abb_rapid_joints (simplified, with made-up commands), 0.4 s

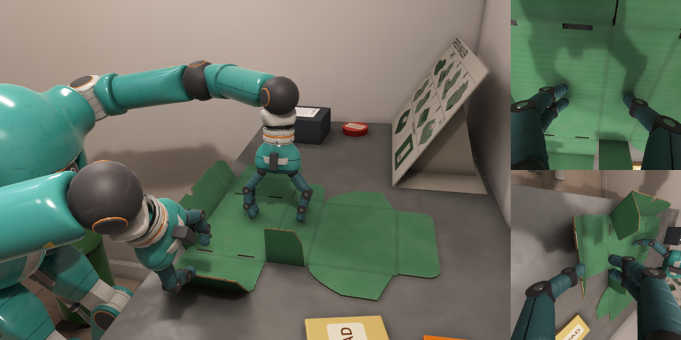R joints 113 82 -70 84 132 -77 -62, 576 -217 939, 1 61 -79, 0 79 61, 32, tips 0 -24 145, 12 26 147, -12 26 147. L joints 126 36 -80 52 107 -88 -137, 644 28 870, -3 -17 -99, 100 -1 -3, 80, tips 0 49 145, 12 -48 147, -12 -48 147. Torso joints 331. Base. Camera 829 -660 1321, -28 85 -44, 96 28 -7
T_ROB_R: MoveAbsJ [112.9,81.5,-70.0,83.5,131.7,-77.3,-62.2], v10, fine, tool0;
T_ROB_R: g_MoveTo 32.2;
T_ROB_R: Set_thumb [0.0,-23.5,145.1];
T_ROB_R: Set_index [11.5,25.6,147.0];
T_ROB_R: Set_middle [-11.5,25.9,146.6];
T_ROB_L: MoveAbsJ [126.1,35.9,-80.1,51.7,106.6,-87.8,-136.7], v10, fine, tool0;
T_ROB_L: g_MoveTo 80.1;
T_ROB_L: Set_thumb [0.0,49.1,145.2];
T_ROB_L: Set_index [11.5,-48.0,146.6];
T_ROB_L: Set_middle [-11.5,-48.1,146.8];
Set_torso [330.8];
Set_base [0.0,0.0,0.0];

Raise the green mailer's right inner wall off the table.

T_ROB_R: MoveAbsJ [106.8,83.4,-69.1,81.1,132.6,-77.2,-69.4], v150, fine, tool0;
T_ROB_R: g_MoveTo 37.0;
T_ROB_R: Set_thumb [0.0,-27.6,146.0];
T_ROB_R: Set_index [11.5,25.4,146.9];
T_ROB_R: Set_middle [-11.5,26.3,146.7];
T_ROB_L: MoveAbsJ [124.9,35.2,-80.4,50.8,106.7,-87.4,-137.5], v30, fine, tool0;
T_ROB_L: g_MoveTo 79.6;
T_ROB_L: Set_thumb [0.0,48.3,146.1];
T_ROB_L: Set_index [11.5,-47.4,147.7];
T_ROB_L: Set_middle [-11.5,-48.4,146.8];
